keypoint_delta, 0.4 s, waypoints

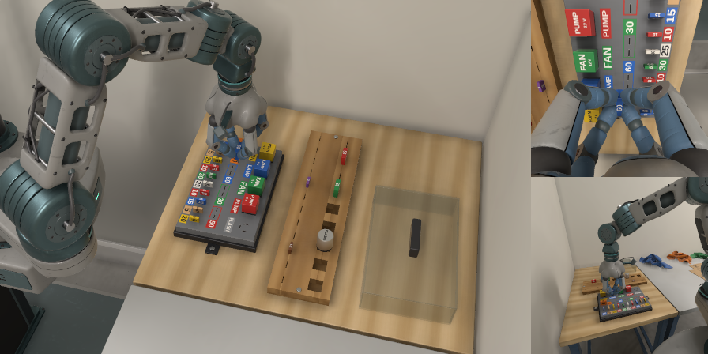R -46 942 901, 1 100 0, -52 1 86, 9, tips 0 -14 155, 14 0 156, 0 14 157, -15 0 156. Base. Camera 1833, 1 75 66, 100 -1 0

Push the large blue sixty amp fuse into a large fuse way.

R486522496493501506502501491t500530478i456500459m500454457r544500460 B500500500
